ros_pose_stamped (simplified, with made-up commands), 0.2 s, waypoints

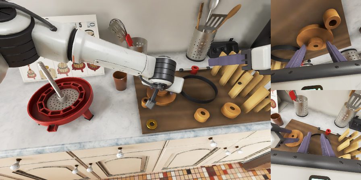R 516 -274 217, 74 27 -61, 34 -94 0, 34. L 542 -115 53, 56 -20 -81, 34 94 0, 75. Base. Head 1 46. Camera 150 1 456, 69 1 -72, 1 -100 0
right_pose: {position: {x: 0.5161, y: -0.2738, z: 0.2170}, orientation: {x: -0.884, y: -0.156, z: -0.433, w: 0.077}}
right_gripper: {position: 0.0341}
left_pose: {position: {x: 0.5422, y: -0.1151, z: 0.0526}, orientation: {x: 0.164, y: 0.936, z: -0.054, w: 0.306}}
left_gripper: {position: 0.0753}
base: {forward: 0.0000, left: 0.0000, turn_left: 0.000}
head: {pan: 0.011, tilt: 0.811}

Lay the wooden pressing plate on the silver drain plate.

right_pose: {position: {x: 0.5162, y: -0.2737, z: 0.2170}, orientation: {x: -0.884, y: -0.156, z: -0.433, w: 0.077}}
left_pose: {position: {x: 0.5420, y: -0.1146, z: 0.0525}, orientation: {x: 0.165, y: 0.936, z: -0.054, w: 0.306}}
left_gripper: {position: 0.0353}
head: {pan: 0.010, tilt: 0.809}
